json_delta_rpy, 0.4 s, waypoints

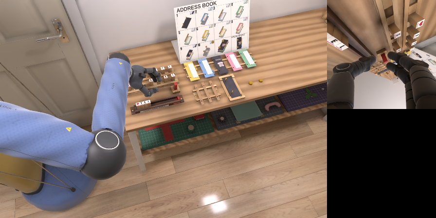R 770 22 96, 65 9 -75, 29 89 36, 27, tips 0 -25 176, 15 24 178, -15 24 178. Base. Camera 667 -683 1067, 10 50 -86, 98 -22 -2

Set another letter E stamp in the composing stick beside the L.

{"arm": {"position": {"x": 89.1, "y": 113.6, "z": -9.4}, "rotation": {"roll": -4.4, "pitch": 0.5, "yaw": -1.9}, "thumb": {"thumb_x": 0.0, "thumb_y": -0.1, "thumb_z": -0.4}, "index": {"index_x": 0.0, "index_y": 0.5, "index_z": 0.0}, "middle": {"middle_x": 0.0, "middle_y": 0.4, "middle_z": 0.1}}}
